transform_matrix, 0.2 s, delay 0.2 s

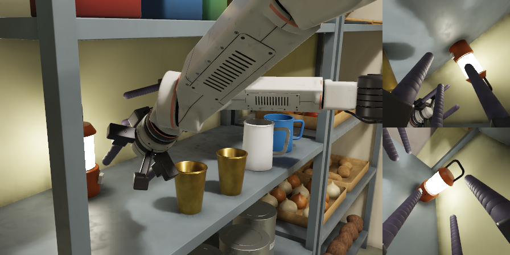R 870 -341 157, 64 75 -18, 2 21 98, 100. L 796 -191 102, 64 -42 -65, 71 64 29, 75. Camera 428 456 374, 33 -91 -26, -94 -35 1
right matrix: -0.771 0.023 0.637 0.870 0.626 0.210 0.751 -0.341 -0.117 0.977 -0.176 0.157; gripper: 0.100
left matrix: -0.296 0.709 0.640 0.796 0.642 0.644 -0.417 -0.191 -0.708 0.288 -0.645 0.102; gripper: 0.075

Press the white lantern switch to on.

right matrix: -0.771 0.022 0.637 0.868 0.626 0.210 0.751 -0.341 -0.117 0.977 -0.176 0.158
left matrix: -0.295 0.709 0.641 0.796 0.642 0.644 -0.417 -0.191 -0.708 0.288 -0.645 0.103
